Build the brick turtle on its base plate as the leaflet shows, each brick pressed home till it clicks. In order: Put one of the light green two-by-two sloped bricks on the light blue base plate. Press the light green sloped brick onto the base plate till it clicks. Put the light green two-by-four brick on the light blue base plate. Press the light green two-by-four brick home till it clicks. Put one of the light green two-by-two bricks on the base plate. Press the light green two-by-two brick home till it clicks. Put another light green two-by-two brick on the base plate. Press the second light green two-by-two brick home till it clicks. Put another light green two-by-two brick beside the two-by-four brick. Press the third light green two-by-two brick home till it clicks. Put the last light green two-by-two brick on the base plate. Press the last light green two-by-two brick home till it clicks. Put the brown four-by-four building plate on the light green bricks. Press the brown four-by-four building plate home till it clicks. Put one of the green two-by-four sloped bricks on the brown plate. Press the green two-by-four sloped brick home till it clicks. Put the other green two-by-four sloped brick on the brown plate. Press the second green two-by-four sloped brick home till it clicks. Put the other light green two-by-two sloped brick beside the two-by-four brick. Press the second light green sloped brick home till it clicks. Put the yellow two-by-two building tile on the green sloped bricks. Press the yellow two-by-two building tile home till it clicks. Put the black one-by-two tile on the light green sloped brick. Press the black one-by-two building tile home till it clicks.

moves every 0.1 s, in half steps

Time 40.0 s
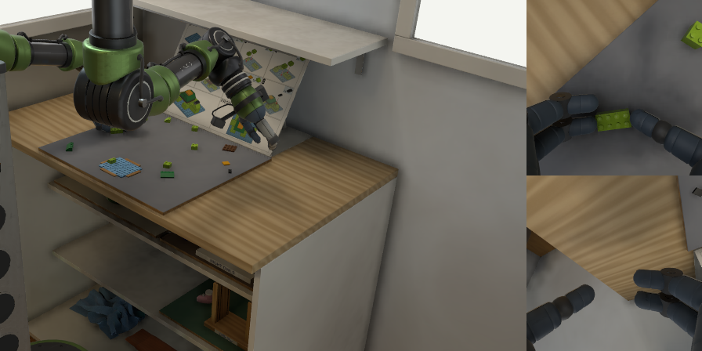C528 R514665587545587522457500590035t500473629i512526630m488526630e446613512 L419696661488595529599509510028t500523629i512478630m488478630e357613580

Lt500498499i500501499m500501499
L496502498m500501499
L496496498t500497499i500501499m500502499
L497486499t500498500i500501500
L497476499
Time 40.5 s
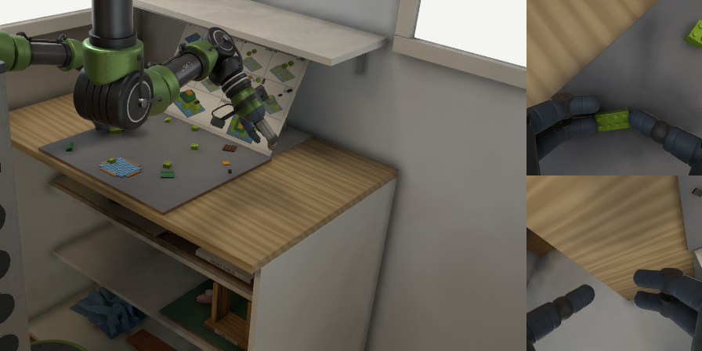C528 R514665587545587522457500590035t500473629i512526630m488526630e445613512 L419697661488595528599510510026t500522628i512479629m488478630e357613580

L500470496t500500501i500500501m500502500
L505472478500510496500t500499500
L513478455501520490500
L519484430501538483500
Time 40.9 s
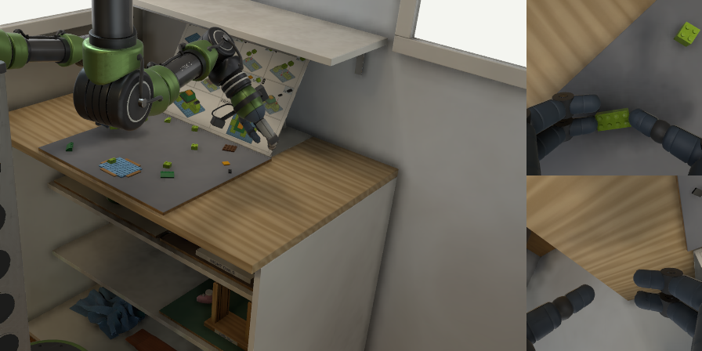C528 R514664587545587522457500590035t500473629i512526630m488526630e445613512 L419693660489595529599509508026t500522629i512479630m488478631e355612578

L524488413503550477500m500503499
L527490402503560477500
L530492395505564481500
L535492392504568488500
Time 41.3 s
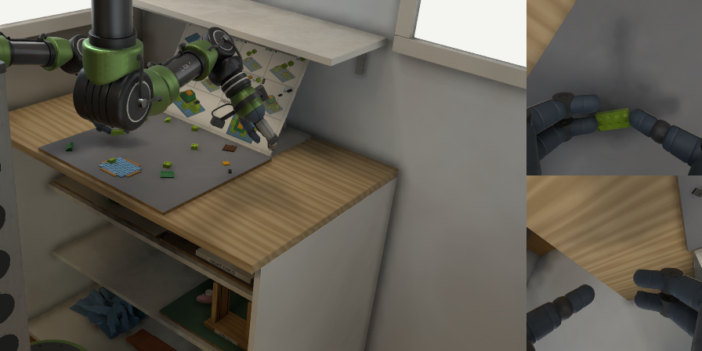C528 R514664587545587522457500590035t500473629i512526630m488526630e445613512 L424691645509595530598498478026t500522629i512479630m488478631e348611570

L536494389504568495500
L537496387504570502500t500498499i500501499
L537498384503568510500
L540498380505568516500t500497499
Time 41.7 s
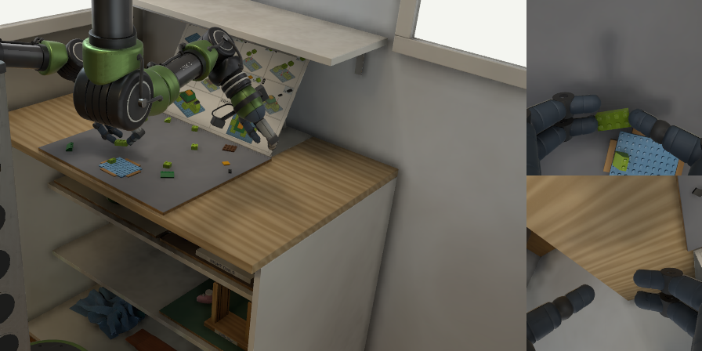C528 R514664587545587522457500590035t500473629i512526630m488526630e446613512 L430690628520594528583499445026t500522629i512480630m488478631e343610569

L538500381507564519500i500501500
L534504393507552519500t500498499
L527508413507538515500m500503499
L518516445
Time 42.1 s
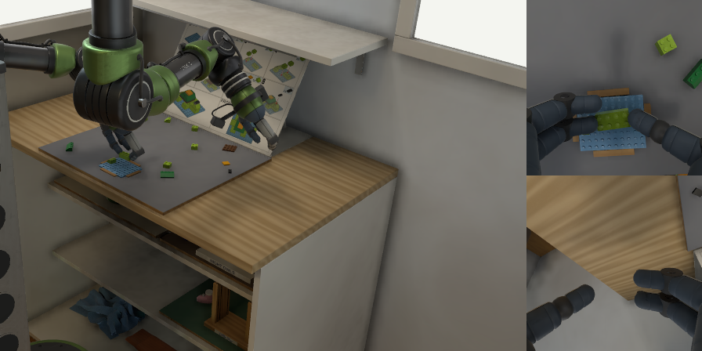C528 R514664587545587522457500590035t500473629i512526630m488526630e446613512 L436690611518595526563509423025t500521629i512481630m488478631e340610575

L510522470
L502520487t500499500
hold
hold
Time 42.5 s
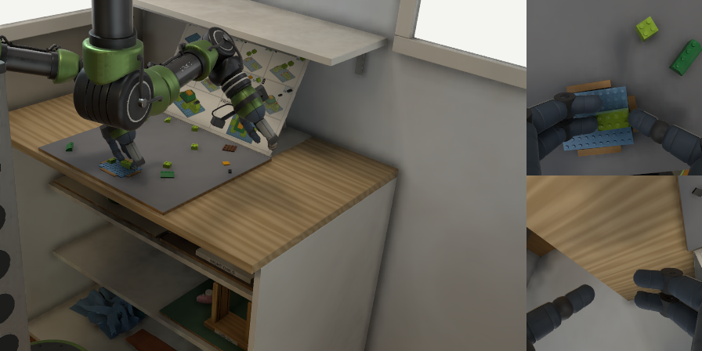C528 R514664587545587522457500590035t500473629i512526630m488526630e446613512 L437693608518595526559510420025t500522629i512481630m488478631e341610577

hold
hold
L499502498500504500500
L500506496500506500500
L500508496500506500500
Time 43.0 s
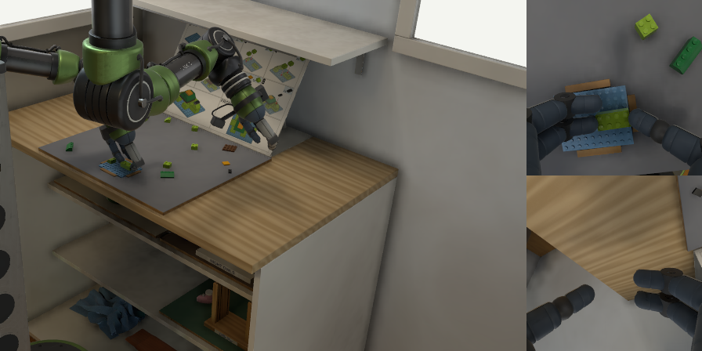C528 R514664587545587522457500590035t500473629i512526630m488526630e446613512 L437694607518595525559510420025t500522629i512481630m488478631e341610577

L498508497
L499506498
hold
hold
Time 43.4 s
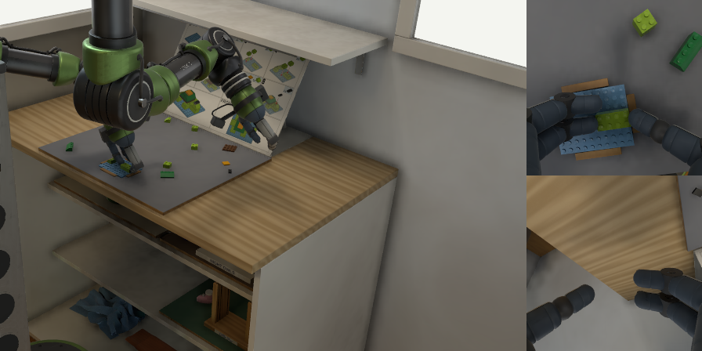C528 R514664587545587522457500590035t500473629i512526630m488526630e446613512 L437695607519595525557510418025t500522629i512481630m488478631e342610577

L499500498
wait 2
Lm500501500
L499498498t500501500m500501500
Lt500502500i500498500m500498500
Lt500503500i500497500m500497500
Lt500504500i500495500m500496500
L499498498t500506500i500493500m500495500
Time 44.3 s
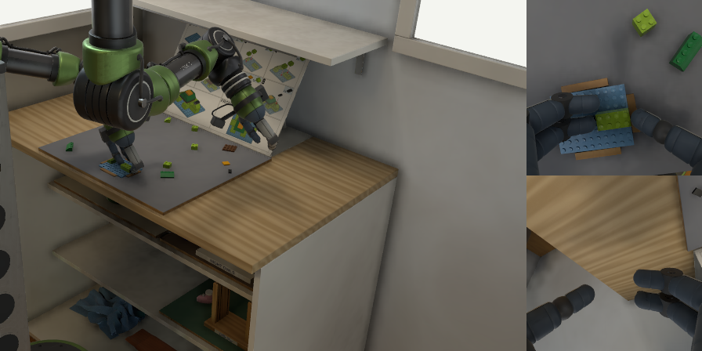C528 R514664587545587522457500590035t500473629i512526630m488526630e446613512 L437695607519595525557510418031t500525629i512478630m488475631e342610577

L499488498i500494501
L497478499
L491470505495494503500
L481468511488488507500
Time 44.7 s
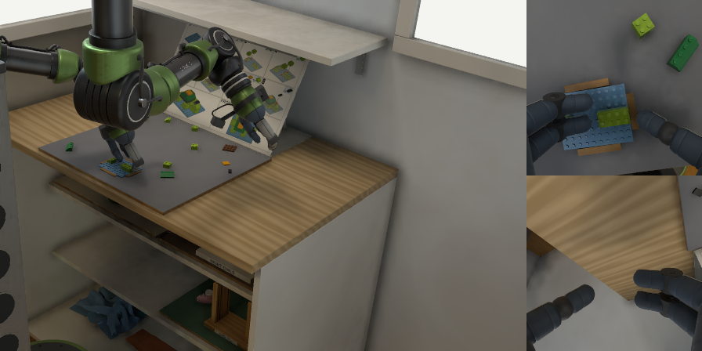C528 R514664587545587522457500590035t500473629i512526630m488526630e446613512 L437693607518595524557510419040t500529629i512472630m488472631e341610577

L469470521478476513500
L457474529469468519500
L449480536464462522500
L449486536463462524500
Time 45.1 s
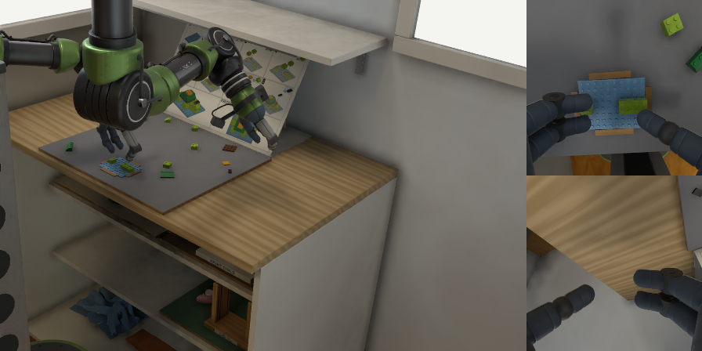C528 R514664587545587522457500590035t500473629i512526630m488526630e446613512 L431689611508599513568504427040t500530629i512472631m488471631e343610574

L462490526474470518500
hold
L489498504
hold
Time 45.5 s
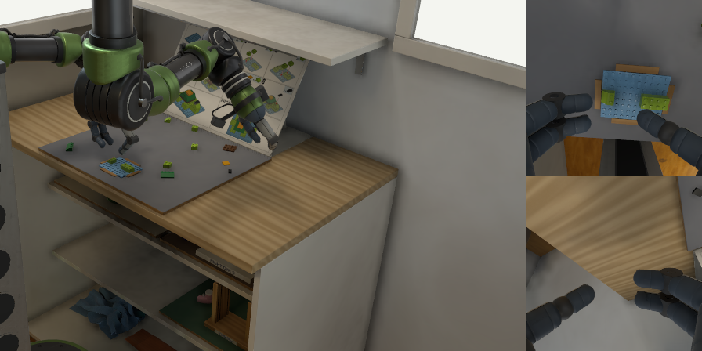C528 R514665587545587522457500590035t500473629i512526630m488526630e446613512 L426688614499600502576502435040t500530629i512472631m488471631e346611574

hold
L499500498500500500500
Lt500504501i500495501m500496501
Lt500512512i500487512m500488512
L498498501498502501500t500515516i500484516m500484516
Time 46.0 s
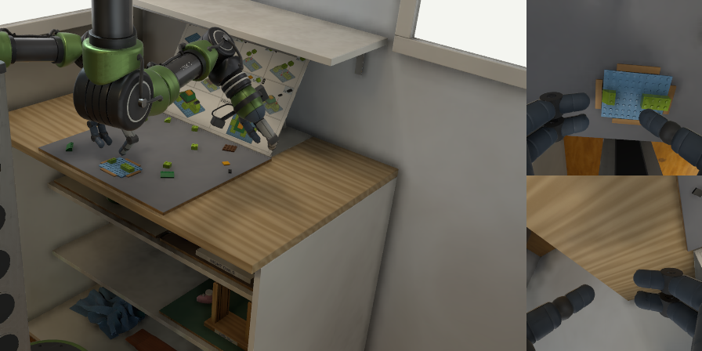C528 R514665587545587522457500590035t500473629i512526630m488526630e446613512 L426688614499600501577502436050t500534633i512467634m488467635e346611574

hold
L498500501t500506505
L499504498500500500500
L499508498
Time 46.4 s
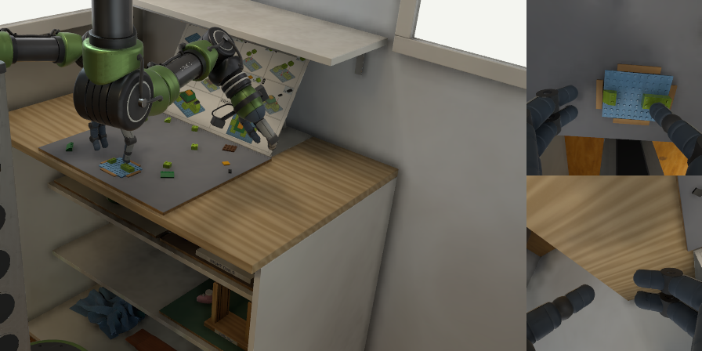C528 R514664587545587522457500590035t500473629i512526630m488526630e446613512 L426688614498600501576502435074t500546645i512455647m488454647e347611574

L499514498
L499518498
L499524498
L499526498
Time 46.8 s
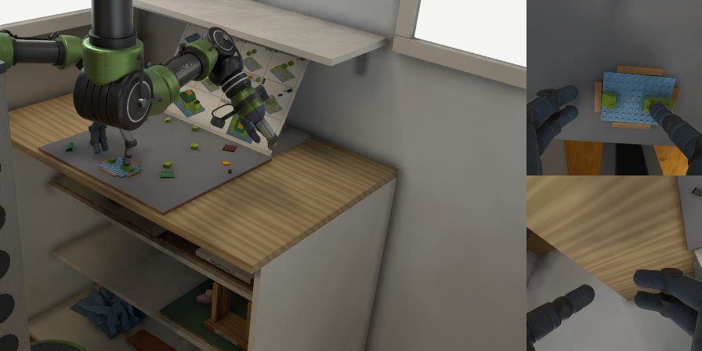C528 R514664587545587522457500590035t500473629i512526630m488526630e446613512 L426690614499600500576501435073t500546645i512455647m488455647e347611574

L497530499t500501501
L497534499
L497532499
Lt500502502
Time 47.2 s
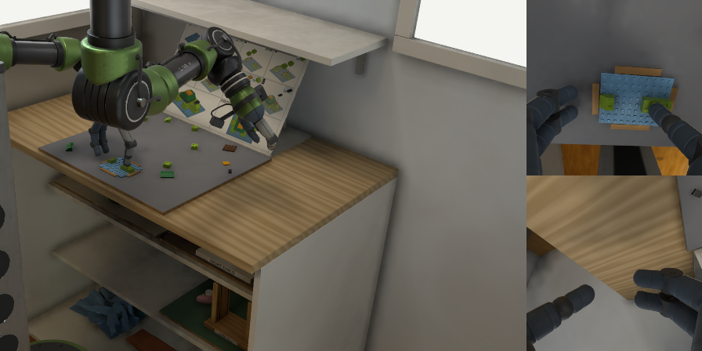C528 R514664586545587522457500590035t500473629i512526630m488526630e445613512 L426691614502600499576498435072t500544644i512455647m488455647e348611574

hold
L496528500t500504503
L496520500
L496508500t500505503
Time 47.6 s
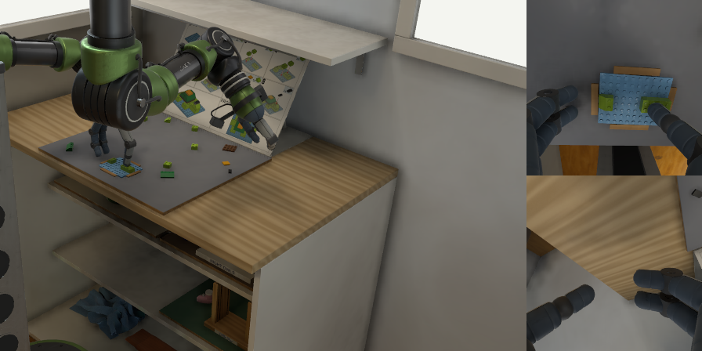C528 R514664586545587522457500590035t500473629i512526630m488526630e445613512 L426691614503600498576496435071t500544645i512455647m488455647e348611574

L496500500
L497490499t500505502
L501482497t500505501
L505474492
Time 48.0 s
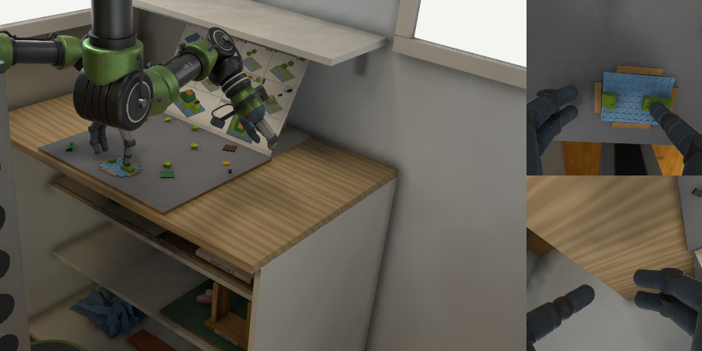C528 R514665587545587522457500590035t500473629i512526630m488526630e446613512 L426690614500600499576500435074t500546647i512455647m488455647e347611574

L512468488
L514468485t500501499
L512476488t500498499
L506486491t500497499
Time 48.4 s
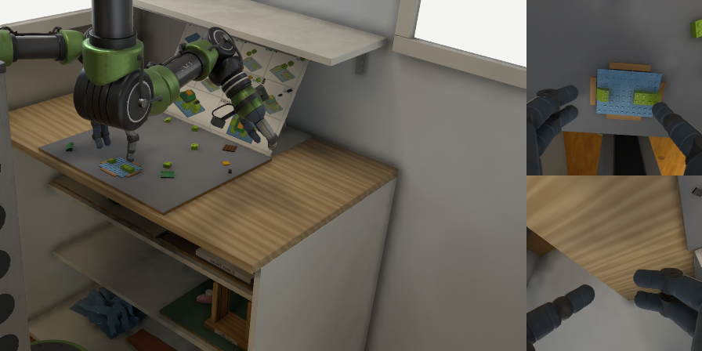C528 R514664587545587522457500590035t500473629i512526630m488526630e446613512 L428686613499600501576502435077t500549647i512455647m488455647e347611575

Lt500498499
Lt500499499
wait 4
L497500499
hold
hold
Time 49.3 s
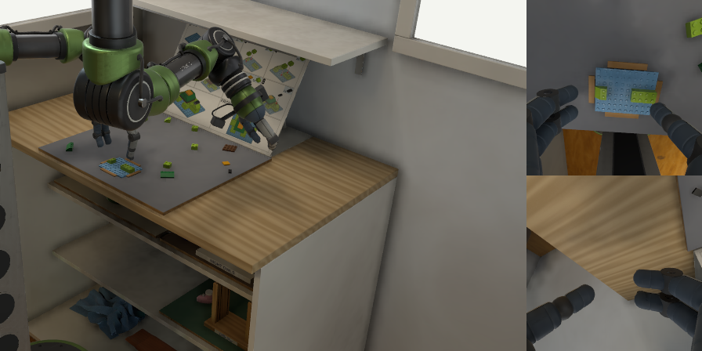C528 R514664587545587522457500590035t500473629i512526630m488526630e446613512 L428684612498600501576502435074t500546645i512455647m488455647e346611575

hold
L500496523507500489500t500496497i500504496m500504497
L502494550514502477500t500488485i500512485m500512486
L505496586527502460500t500487485i500512485m500512485
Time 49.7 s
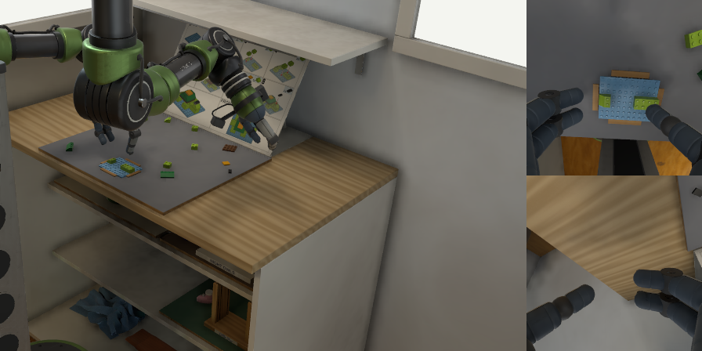C528 R514664587545587522457500590035t500473629i512526630m488526630e446613512 L429684616505600504576499435056t500538637i512465638m488464639e346611574

L506500611536504450500t500489488i500510489m500510488
L509506630543504451500t500489495i500510496m500510495
L510508644542504458500t500490499i500510499m500510499
L515510652537504476500t500495500i500504500m500505500
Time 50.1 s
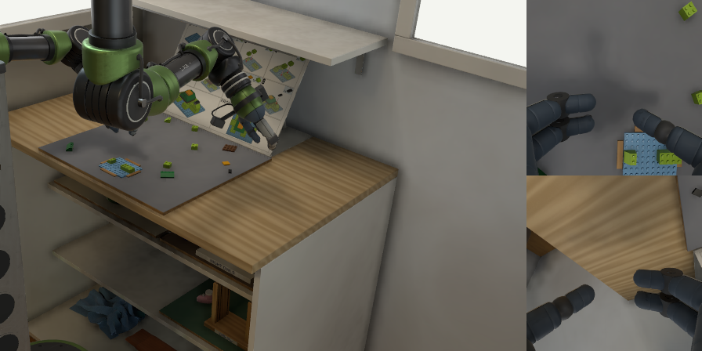C528 R514664587545587522457500590035t500473629i512526630m488526630e446613512 L431685636529593523574494432031t500525630i512476631m488476631e349611570

L515510657526502493500t500495498i500504498m500504498
L517512660516502511500t500497500i500504500m500504500
L517514660507500526500t500496498i500503499m500504499
L519516659500500535500t500490495i500507497m500508497
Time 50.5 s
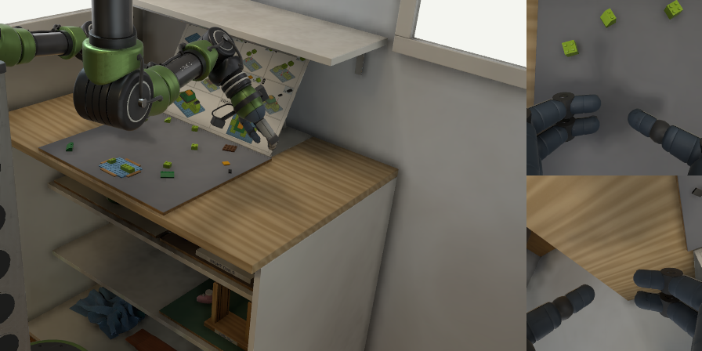C528 R514664587545587522457500590035t500473629i512526630m488526630e446613512 L434687661525592531573503431023t500520628i512480630m488480630e360613583

L519518655498500539500t500498500i500501500m500502500
L515520633498500532500t500495499i500505499m500504499
L511520603499500522500t500504503i500499502m500498502
L505514562498498513500
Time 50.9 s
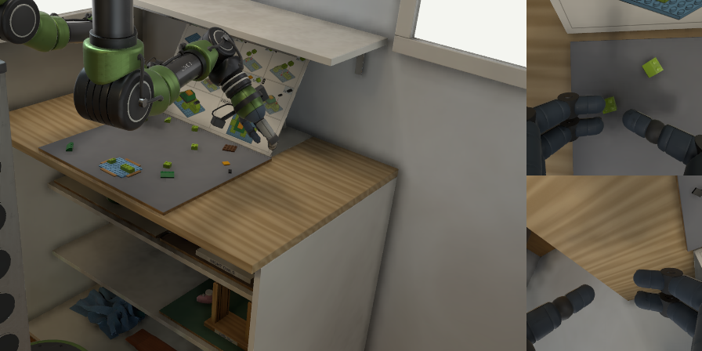C528 R514665587545587522457500590035t500473629i512526630m488526630e445613512 L436691681510595530571514431017t500517628i512483630m488483630e373610605

L503506531m500498501
Lt500501501
hold
hold
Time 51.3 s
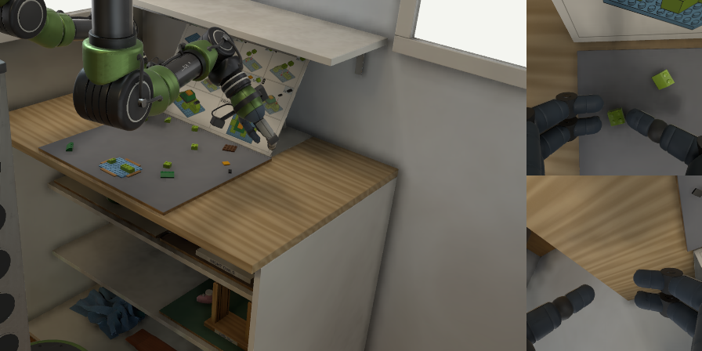C528 R514664587545587522457500590035t500473629i512526630m488526630e445613512 L436691684508595529572515432020t500520629i512482630m488482631e376609609

hold
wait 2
L496514498
L495526496502502499500
L495534496
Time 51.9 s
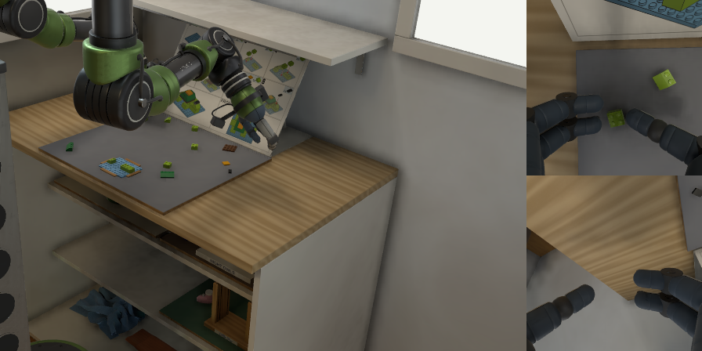C528 R514664587545587522457500590035t500473629i512526630m488526630e445613512 L436693684508595529571515432020t500519629i512482630m488482631e376608610

L496528498
L499520498
L499510498
hold
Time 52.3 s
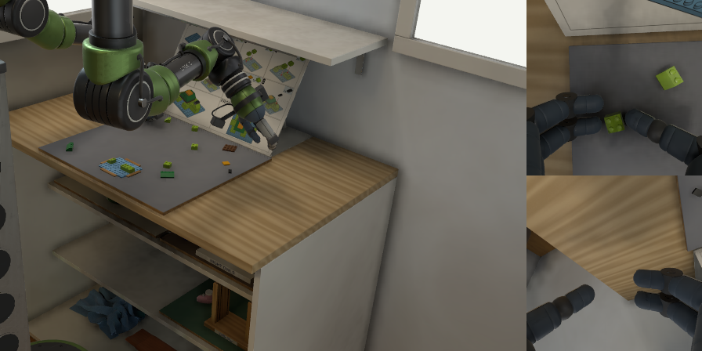C528 R514664587545587522457500590035t500473629i512526630m488526630e445613512 L436696684509595530571515431019t500518628i512482630m488482631e377608611

hold
Lt500502502
hold
Lt500498502i500504500m500504500
Lt500497501i500505500m500505500
Lt500496501i500505500m500505500
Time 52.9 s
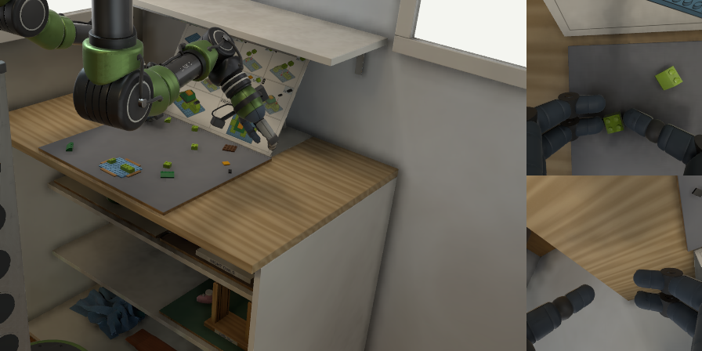C528 R514664587545587522457500590035t500473629i512526630m488526630e445613512 L436697684509595530571515431014t500516629i512485631m488484631e377608611

Lt500496501i500505500m500505500
Lt500501501i500501500m500501500
Lt500500499i500500499m500502499
L496502498i500500499
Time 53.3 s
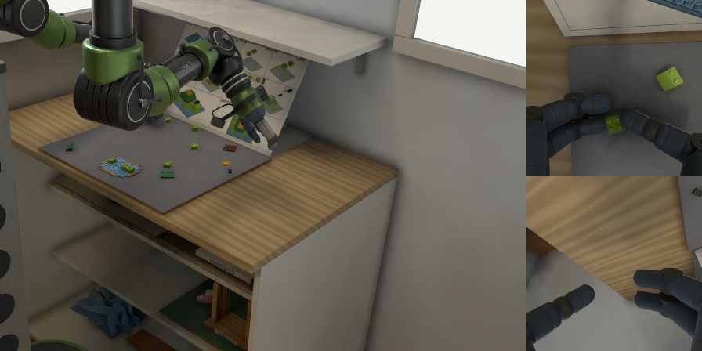C528 R514664587545587522457500590035t500473629i512526630m488526630e445613512 L436697684509595530571515431010t500514628i512488630m488486631e377608611

L496494498t500498500i500502500m500503499
L498486497i500502500
L498476497i500501500
L499470494t500499500
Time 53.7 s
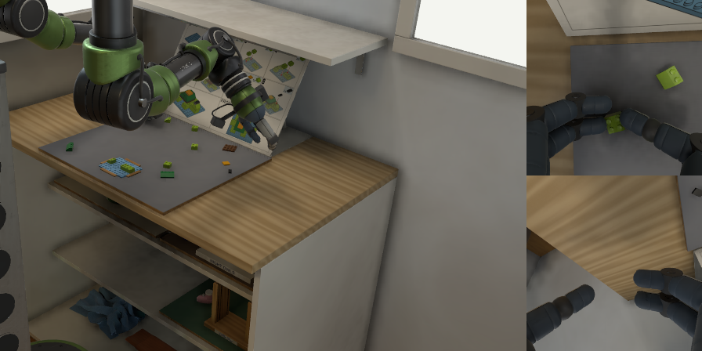C528 R514664587545587522457500590035t500473629i512526630m488526630e445613512 L436695684509595530571515431009t500514629i512489630m488486631e376608610

L498472473501502497500
L495478449503506493500
L492484414507512489500t500498499
L490488387509518483500
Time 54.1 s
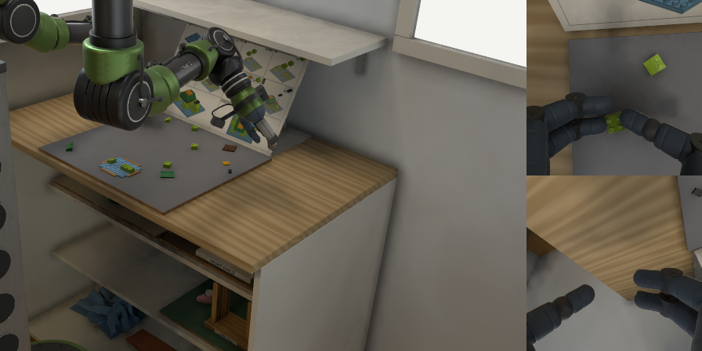C528 R514664587545587522457500590035t500473629i512526630m488526630e445613512 L435692680511595530570514430009t500514629i512489630m488486631e373610603

L489490369509520483500
L487492363507522484500
L489492362503522489500
L489494362500522496500
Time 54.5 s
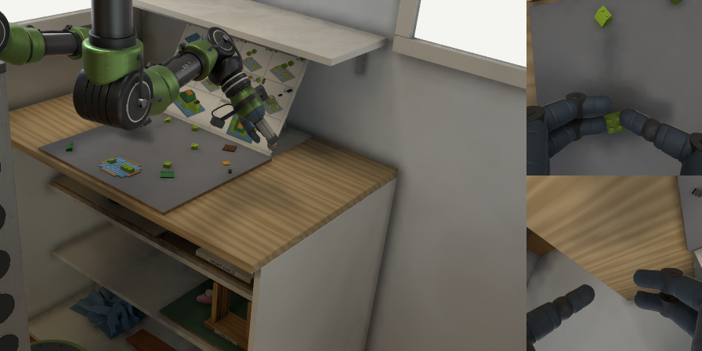C528 R514664587545587522457500590035t500473629i512526630m488526630e445613512 L434691658523592532563512423009t500514629i512489630m488486631e362613586

L491496361497522502500
L489498362495520508500
L490500359495520515500
L490502364495516519500
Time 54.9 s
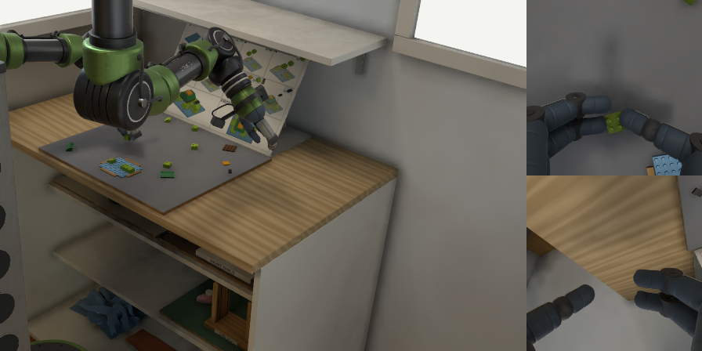C528 R514664587545587522457500590035t500473629i512526630m488526630e446613512 L433690639524593529555511417009t500514629i512489630m488486631e352612576

L491504381497514518500
L492508406498508513500
L494516440
L496522470499502503500
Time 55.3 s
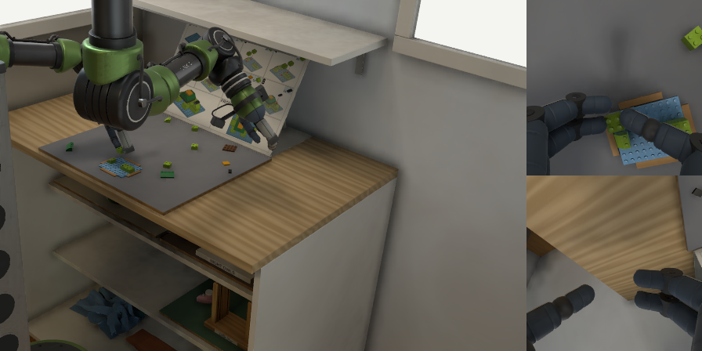C528 R514664587545587522457500590035t500473629i512526630m488526630e446613512 L431691621518595526548515413008t500514629i512489630m488486631e345611574

L497518488
hold
L499504498
hold
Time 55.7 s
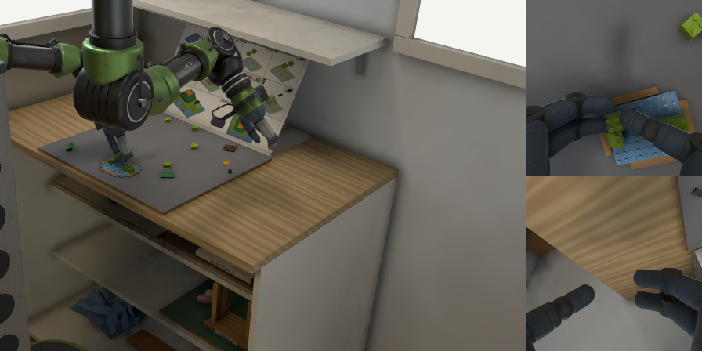C528 R514664587545587522457500590035t500473629i512526630m488526630e446613512 L431694619517595526547515413008t500514629i512489630m488486631e345611574

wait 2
L497502495500502500500
L496504493500504500500
L495506491
hold
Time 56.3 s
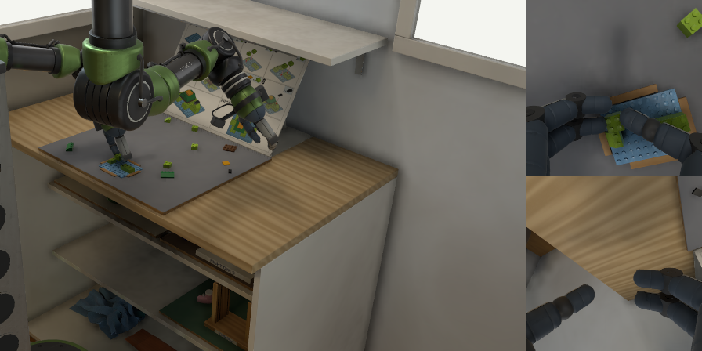C528 R514664587545587522457500590035t500473629i512526630m488526630e446613512 L431694619518595526546515413008t500514629i512489630m488486631e345611574

L497506495
L498508497
hold
hold
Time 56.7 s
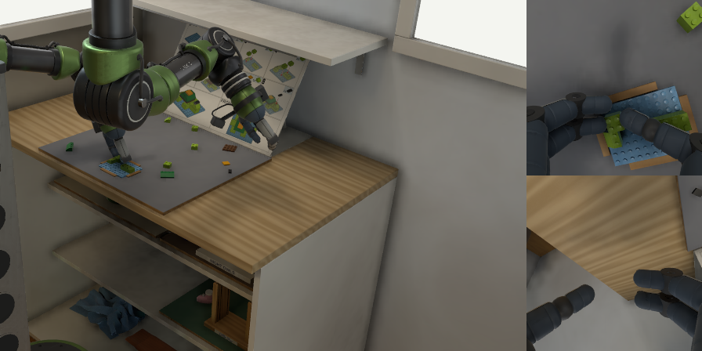C528 R514664587545587522457500590035t500473629i512526630m488526630e446613512 L431695618518595526546515412008t500513629i512489630m488486631e345611574

hold
Lt500499500m500502499
Lm500501500
L499498498t500501500i500499500m500499500
Lt500503500i500497500m500498500
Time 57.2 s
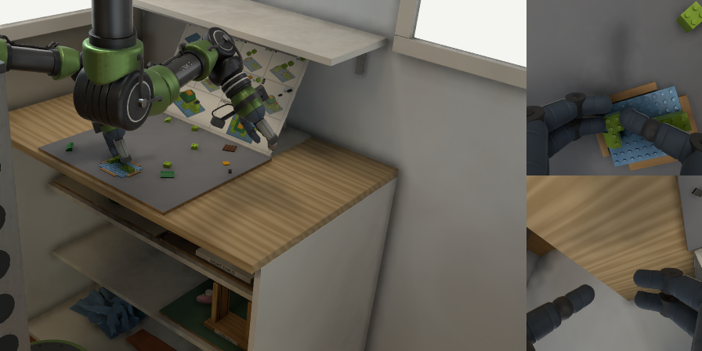C528 R514665587545587522457500590035t500473629i512526630m488526630e446613512 L431695618518595526546515412009t500513628i512489630m488486631e345611574

Li500497500m500497500
L498498501t500502500
L498490501i500497500m500499500
L498480501500498500500
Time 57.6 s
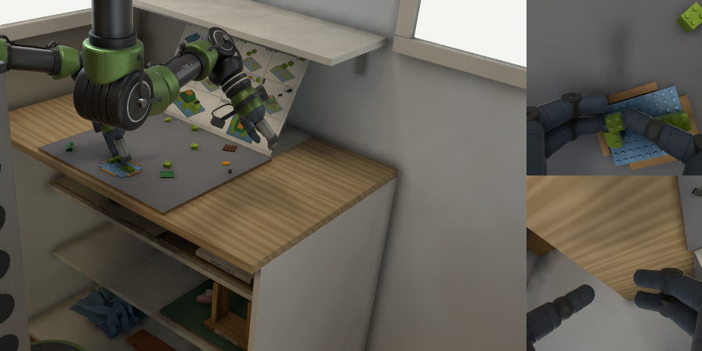C528 R514664587545587522457500590035t500473629i512526630m488526630e446613512 L430695618518595526546515412015t500516629i512485630m488483631e345611574

L490470503495490503500t500501501
L480466510487480506500i500499501
L465468519477464512500
L454472528467452515500m500500499
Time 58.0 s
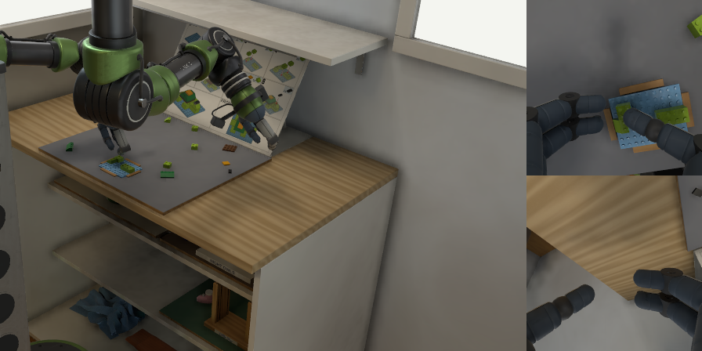C528 R514664587545587522457500590035t500473629i512526630m488526630e446613512 L427690620512597520555511417016t500517629i512484631m488483631e345611573

L447478532462442518500
L447484532462442518500
L460490522472456515500
hold
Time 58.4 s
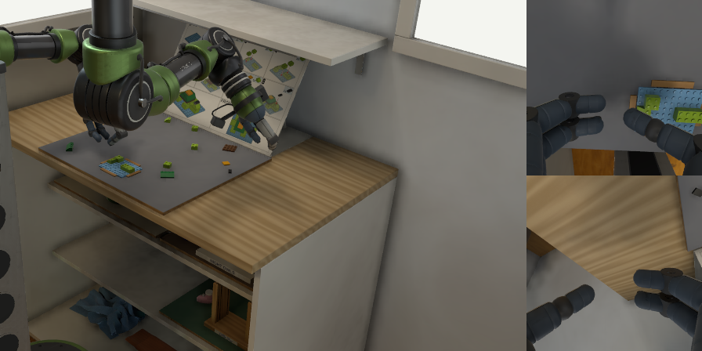C528 R514665587545587522457500590035t500473629i512526630m488526630e446613512 L420688624501600504574503433016t500517629i512484631m488483630e349611572

L489496504493488504500
hold
hold
hold
Lt500504500i500496500m500496500
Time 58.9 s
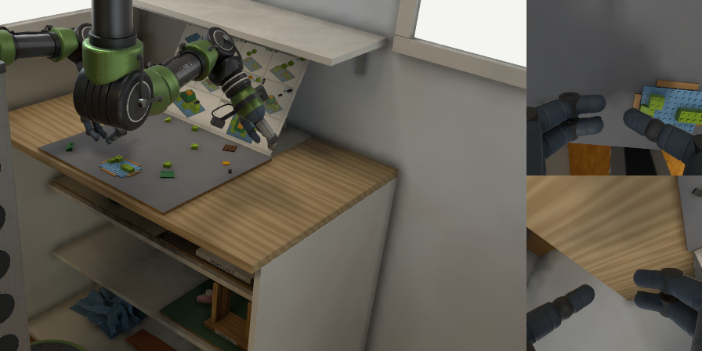C528 R514664587545587522457500590035t500473629i512526630m488526630e446613512 L419688624499600501577502437016t500517629i512484631m488483630e350611572

Lt500513500i500487500m500488500
Lt500520507i500480507m500480507
L499500498t500522515i500476515m500477516
L499504498m500483514
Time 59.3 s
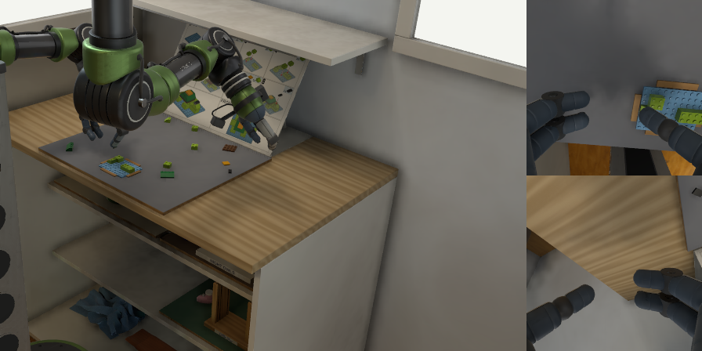C528 R514665587545587522457500590035t500473629i512526630m488526630e446613512 L419688625499600501577502437055t500536637i512464639m488464639e350611572

L499508498
L499514498t500504503m500497502
L499520498i500499501
L499524498
